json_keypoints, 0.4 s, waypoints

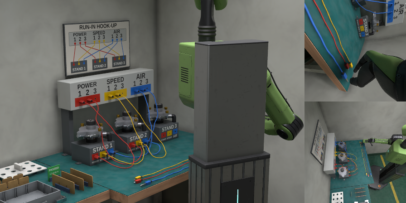R 448 -396 57, 26 -62 -74, 92 38 0, 9, tips 15 29 125, 15 65 126, 6 43 74, -10 41 66. Base. Camera -1448 896 733, 89 -40 -21, -41 -91 -1
{"arm": {"points": [417.0, -321.4, 145.6, 434.5, -401.8, 57.0, 461.7, -390.5, 57.0], "thumb": [15.2, 29.3, 124.7], "index": [15.2, 64.6, 125.6], "middle": [6.3, 43.1, 73.8], "ring": [-9.8, 40.6, 65.7]}, "base": [0.0, 0.0, 0.000]}

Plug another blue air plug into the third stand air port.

{"arm": {"points": [423.6, -330.4, 103.5, 442.2, -409.5, 14.1, 468.3, -398.4, 14.2], "thumb": [15.1, 29.4, 124.7], "index": [15.1, 64.3, 125.6], "middle": [6.2, 43.2, 74.0], "ring": [-9.8, 40.5, 65.8]}}
